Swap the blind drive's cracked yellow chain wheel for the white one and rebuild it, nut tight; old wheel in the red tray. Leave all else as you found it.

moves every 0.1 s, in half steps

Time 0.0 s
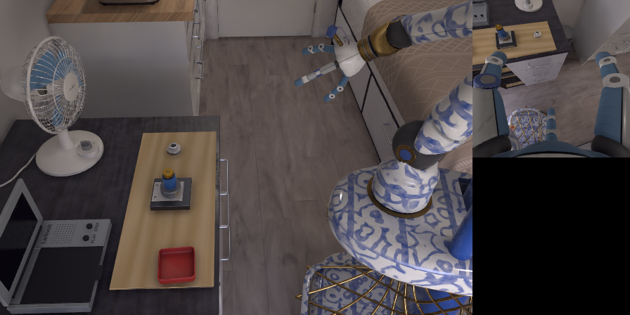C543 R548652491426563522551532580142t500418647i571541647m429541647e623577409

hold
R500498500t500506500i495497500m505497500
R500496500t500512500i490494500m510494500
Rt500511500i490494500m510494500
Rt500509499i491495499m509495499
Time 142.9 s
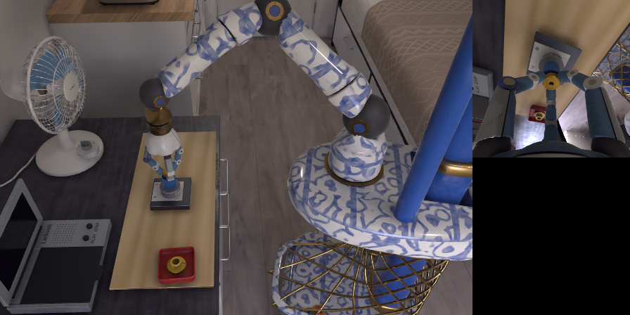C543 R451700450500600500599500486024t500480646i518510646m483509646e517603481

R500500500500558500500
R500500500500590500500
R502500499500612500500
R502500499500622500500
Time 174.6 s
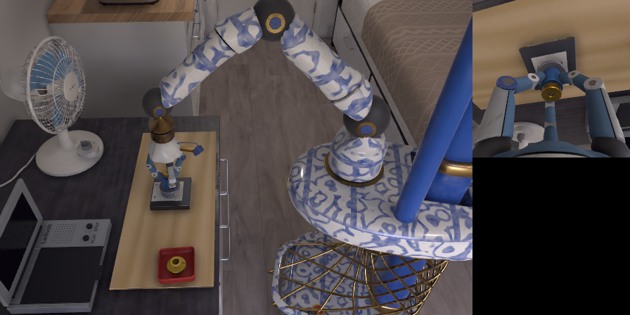C543 R451706450500600500434500425028t500480645i518512645m478510645e517598464

R496504501500570500500t499517491m532489482
R496504501498592501500e498498484
R498504501498604501500t499517492i472491485m527485483
R499504503499604498500
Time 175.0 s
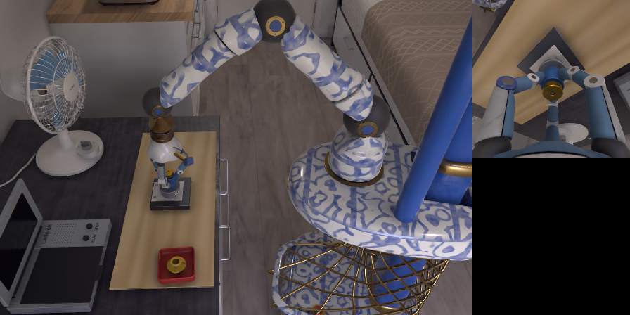C543 R451706450500600500403500475028t500480645i523507645m484514645e517597461

R498504501499580498500i469494484m524482483
R498504501500552500500
R498504501501526502500i468496484m523480483
R498504501500508500500
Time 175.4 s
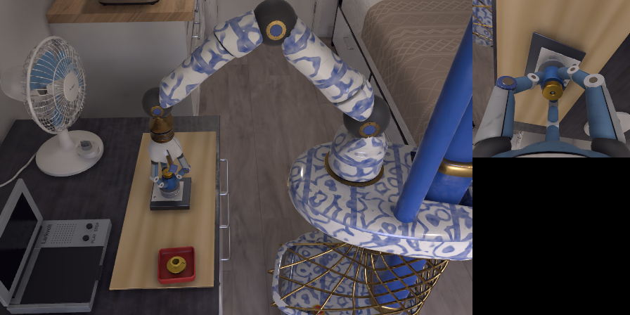C543 R451706450500600500401500515028t500480645i523506645m484514645e517597457

R498504501500480500500t500517492i467498484m523479483
R497504499502452499500
R497504499502438499500m522481485
R498504501500438500500
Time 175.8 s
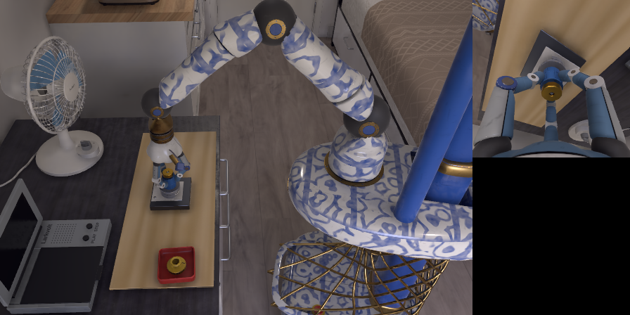C543 R451706450500600500401500488028t500479645i518511645m479510645e517597459

R499504503500456500500i472493485
R498504505500478500500i475491486m529487483
Rm531489483
hold
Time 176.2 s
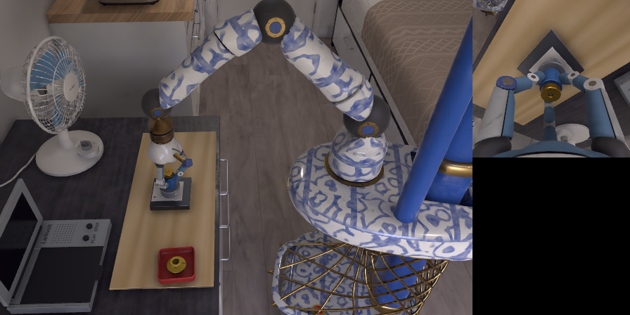C543 R451706449501600500405500469028t500479645i515513645m477508645e517597460

Ri477489486m531490483
hold
Rt499518491i478488486m532490483
hold
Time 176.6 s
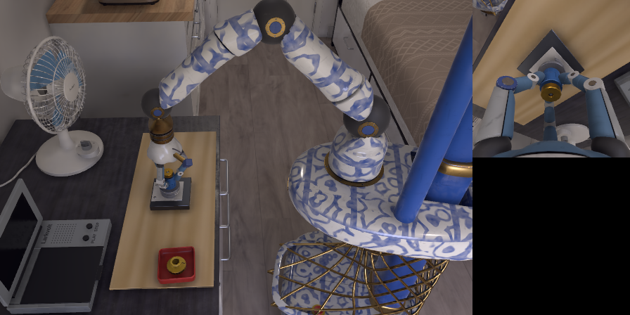C543 R451706449500600500405500469028t500479645i516512645m477509645e517597460

hold
hold
R498504505500518500500t499517491i477488486m532491483
R496504506500540500500
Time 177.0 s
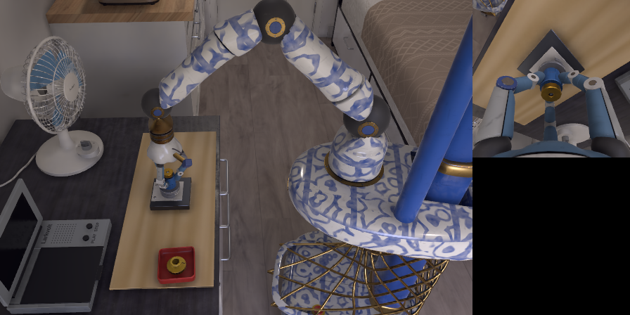C543 R451706449500600500404500473028t500480645i517512645m478510645e517597460

R498504505500566500500
R498504505498586501500t499517492m531487482
R499504503498596501500
R499504503500594500500t499517492i470494486m527483482
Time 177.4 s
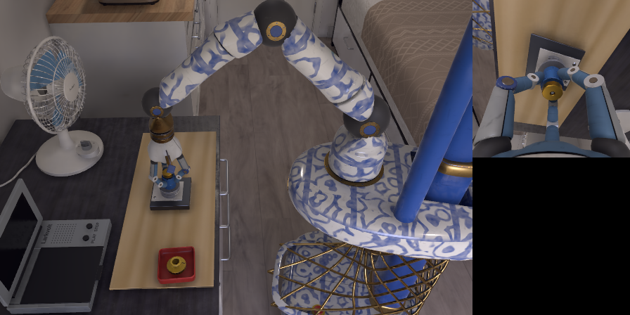C543 R451706450500600500402500520028t500480645i522507645m483514645e517597456

R499504503500574500500
R499504503500550500500t499517492i469496485m525481482
R499504503500526500500
R499504503500508500500i469497485m524481483
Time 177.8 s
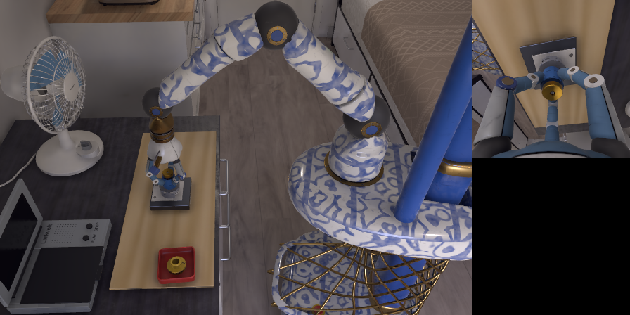C543 R451706450500600500422500562028t500480645i522507645m483514645e518596453

R498504501502478499500
R496504501502452499500i468497485m523481484
R498504501500438500500
R499504503500438500500
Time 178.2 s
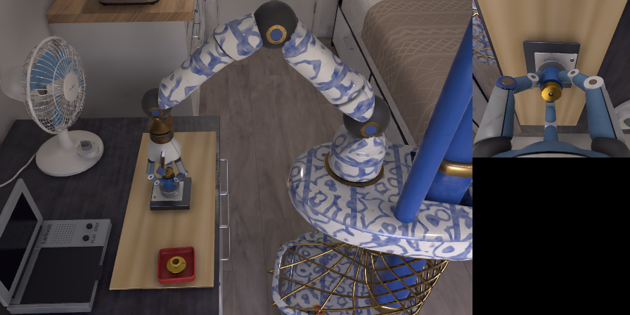C543 R451706449500600500408500539028t500479645i517511645m478509645e517597454

R500504504500456500500i474493486m529487483
R500504506500478500500t499517491i477491486m531489483
R500504506500492500500t499517491i478489487m532490483
R498504507
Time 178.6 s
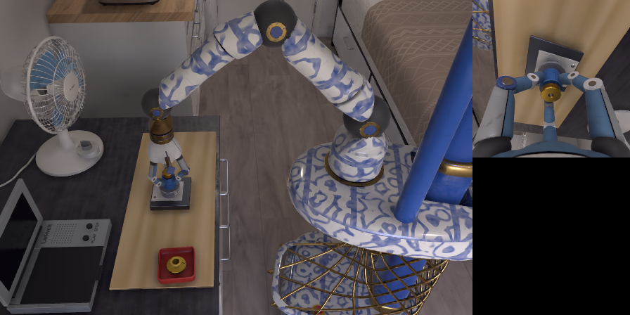C543 R451706449500600500402500519028t500479645i515513645m477508645e517597456

hold
Rt499517492i478489487m532491483
hold
hold
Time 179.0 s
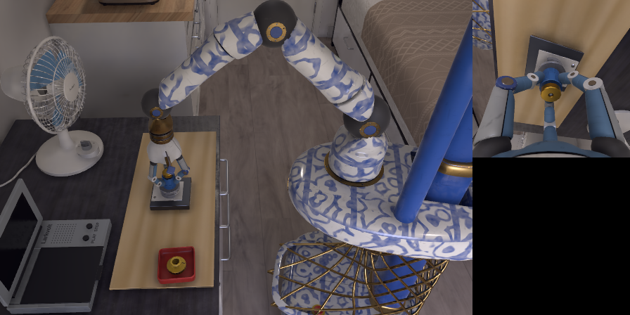C543 R451706449500600500402500519028t500479645i516512645m477509645e517597456

hold
R498504507500518500500t499517492i478488487m532492483
R498504507500540500500t499517492
R500506506500564500500t499517492m532491483
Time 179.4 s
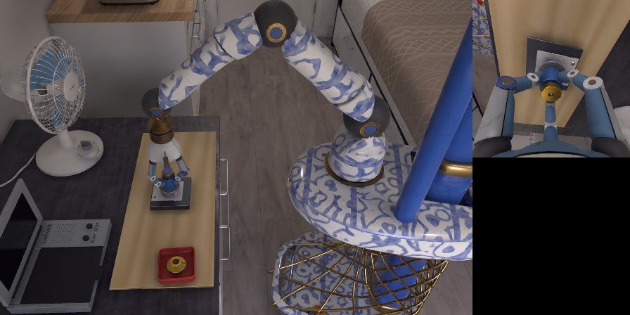C543 R451706449500600500405500532027t500479645i518510645m479511645e517597455

R500506506500580500500t499517492m532488481
R500504504499590498500
R499504503499592498500t499517492i471495486m528483481
R499506503500592500500t499517492m526483482
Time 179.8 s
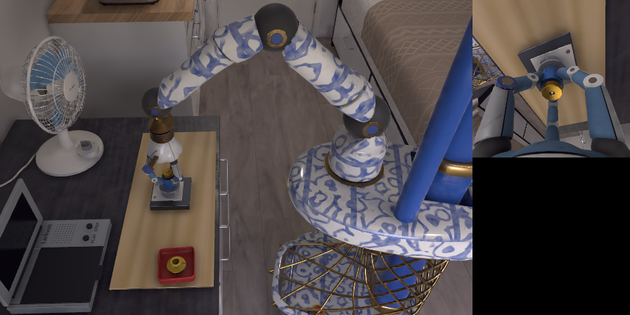C543 R451706450500600500440501580028t500479645i522506645m484514645e517597450

R499506503500590500500
R499504503500570500500t499517492i470497486m525482483
R501504502500548500500
R501504502502528499500t499517492i469498486m524482484
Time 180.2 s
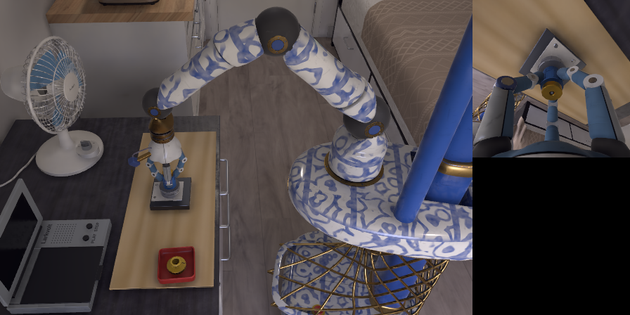C543 R451706450499600500486500599028t500479645i522506645m483513645e518597446

R499506503501516497500
Rt499517492i469499486m523481484
hold
hold
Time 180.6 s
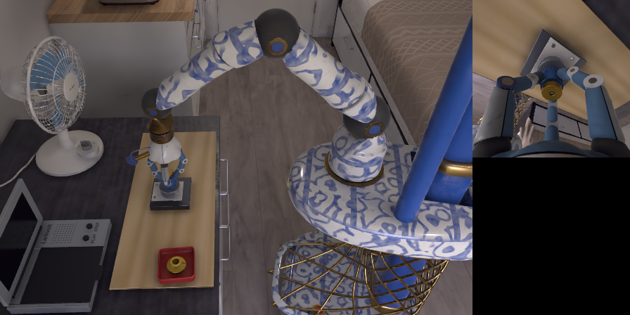C543 R451706450500600500492500600028t500479645i522507645m483513645e517597445

R501504504i469500485m523481484
R501506504500508500500
R501506504500516500500
R503506503500524500500m522480484
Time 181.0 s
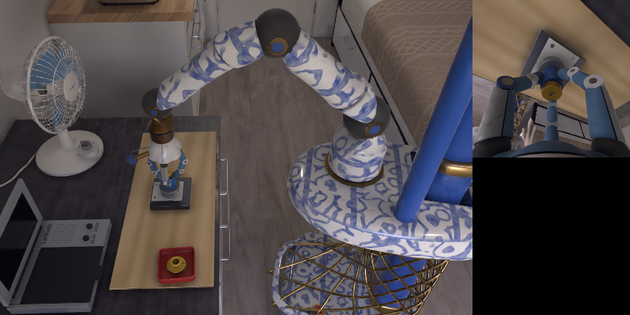C543 R451706450499600500496500600028t500479645i521508645m482513645e518597445

R503506503499526498500i469500485
R503506501499526498500
R503506501499528498500i468501485m522480484
R503506503500528500500
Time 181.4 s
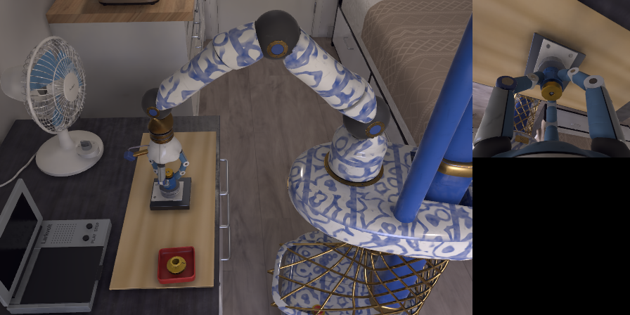C543 R451706450500600500514500599028t500479645i521509645m481512645e518597444

R503506503499528498500
R503506503499526498500
R503506501499526498500
R504506500502528499500
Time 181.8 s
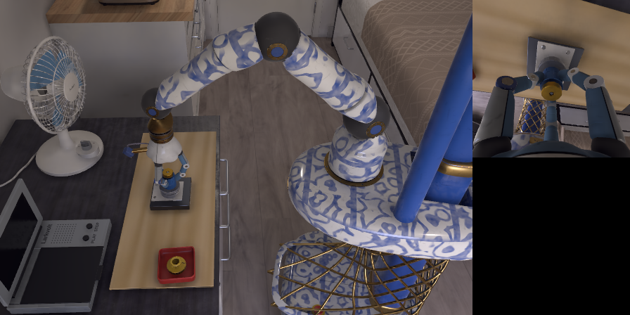C543 R450706450500600499531501595028t500479645i520509645m481512645e518598442

R504506500500528500500
R504506500500524500500
R503506503499516498500m522478484
hold
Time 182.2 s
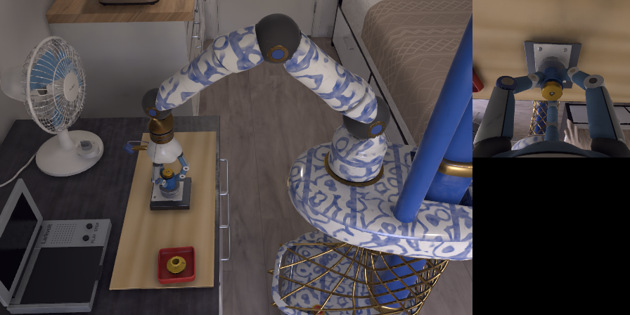C543 R450706450499600500545500590028t500480645i521508645m482514645e518598441

Ri468503486m521476484
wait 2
Rt500509497i484497494m512489494
Rt500499500i499500500m501500500
Ri500501500m499500500
R503506501t500499499i500502500m498500500
